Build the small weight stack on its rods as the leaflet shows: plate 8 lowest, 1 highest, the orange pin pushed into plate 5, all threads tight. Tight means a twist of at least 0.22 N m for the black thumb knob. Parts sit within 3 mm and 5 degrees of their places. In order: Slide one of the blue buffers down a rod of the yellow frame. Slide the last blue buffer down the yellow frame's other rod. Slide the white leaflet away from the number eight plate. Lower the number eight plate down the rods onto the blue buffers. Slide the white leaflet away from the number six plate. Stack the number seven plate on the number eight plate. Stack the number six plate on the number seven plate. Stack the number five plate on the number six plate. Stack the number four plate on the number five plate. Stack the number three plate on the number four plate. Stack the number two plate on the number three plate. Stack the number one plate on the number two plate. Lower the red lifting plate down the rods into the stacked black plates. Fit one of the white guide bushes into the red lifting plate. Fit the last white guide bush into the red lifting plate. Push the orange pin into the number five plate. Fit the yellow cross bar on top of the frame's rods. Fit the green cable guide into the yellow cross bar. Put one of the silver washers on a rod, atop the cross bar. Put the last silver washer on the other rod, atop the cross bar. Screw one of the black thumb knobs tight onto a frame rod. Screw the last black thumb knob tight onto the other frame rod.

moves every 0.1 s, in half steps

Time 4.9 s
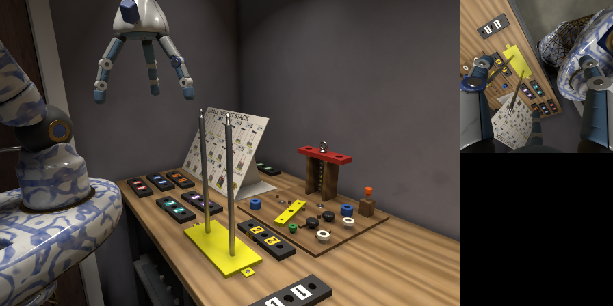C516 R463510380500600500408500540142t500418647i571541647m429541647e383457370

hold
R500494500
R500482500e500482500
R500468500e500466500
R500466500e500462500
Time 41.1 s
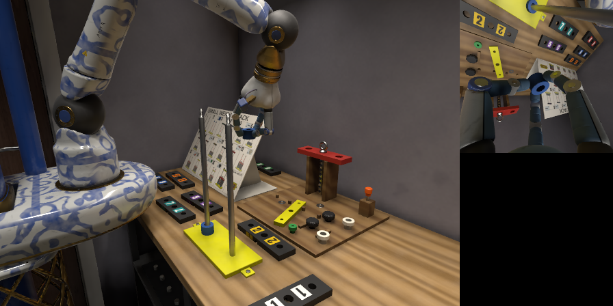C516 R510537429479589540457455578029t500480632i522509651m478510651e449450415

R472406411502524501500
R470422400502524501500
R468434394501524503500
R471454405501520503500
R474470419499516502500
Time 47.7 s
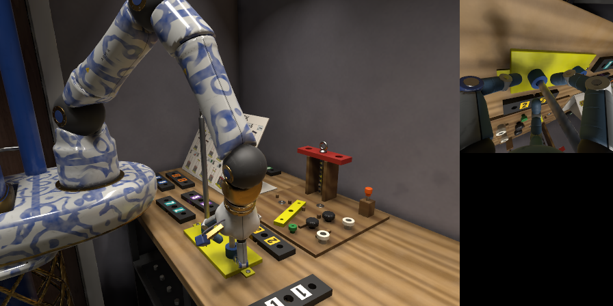C516 R499595391490589545480454587049t500466636i528516634m472516634e468473390

R501442475t500500499i498499497m502499497
R502438478t500501498e481470516
R500436484t500502497
R501432494499500502500t500503498
R501416498497504501500t500501501i497498499m504498499
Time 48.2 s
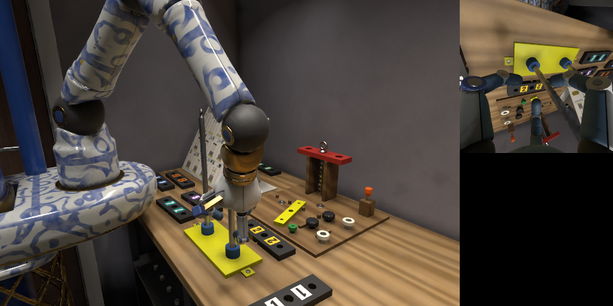C516 R499578387490589544481455587046t500468633i527515633m473515633e462464394

R501398503496510500500t500500501i499500500m500501500
R498382503493514500500t500501499i500501500m499501500
R499370502492518502500
R501368503493518500500
R499370502493516500500i501500500
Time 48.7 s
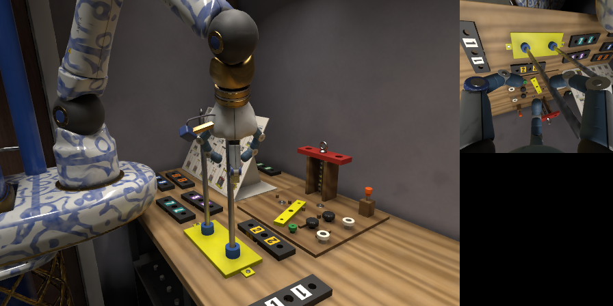C516 R499545387497593537494462592046t500469633i526516632m473516632e445449405

R499368502492516502500
R500366504492518502500
R502370515492520502500
R503374530490520501500
R504386554489522503500
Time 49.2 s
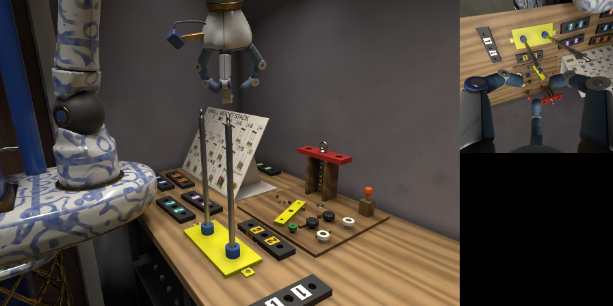C516 R499511391503596528511472595046t500469633i527516632m473516632e429442414

R508402580489524503500
R511430605491522504500
R512456622492520505500
R513478629492520505500
R513492632492518505500
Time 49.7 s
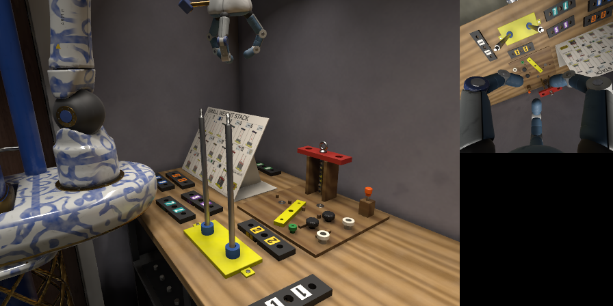C516 R502497421504598517531482594046t500469633i527516632m473516632e419440421

R512500634492518505500
R512502631492518505500
R511502633492518505500
R513502632495518504500
R512502634495518504500
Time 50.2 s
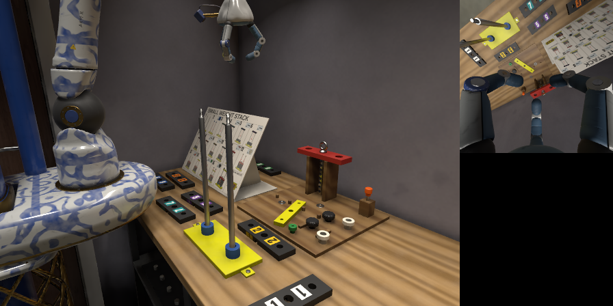C516 R504497456502600509547492588046t500469633i527516632m473516632e425441426

R512502631492516505500
R511502633492516505500
R512502634493518503500
R513502632493518503500
R513504632493518503500
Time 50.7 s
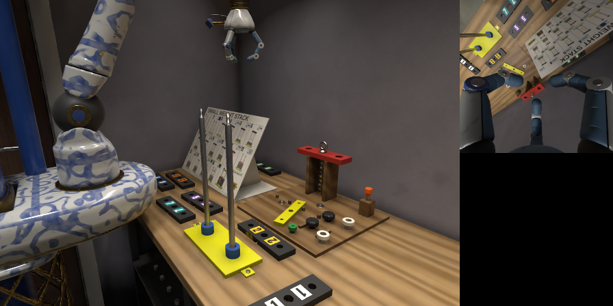C516 R507497492498600500560501580046t500469633i527516632m473516632e443449440

R513516632492518505500
R511530624492520505500
R510552607492522505500
R510570588493520508500
R508588564493520508500
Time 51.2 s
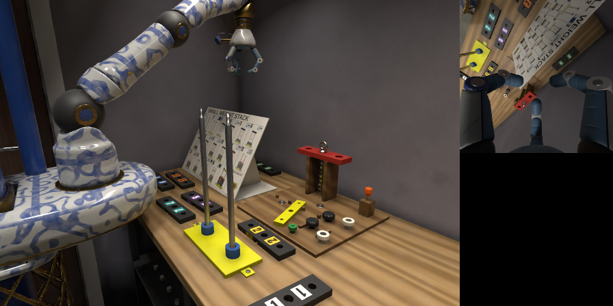C516 R509510520492599493574511567046t500469633i527516632m473516632e460475468

R508610545493520508500
R504608524494518506500
R502592508497514505500
R503568499498510503500
R504542498499506502500
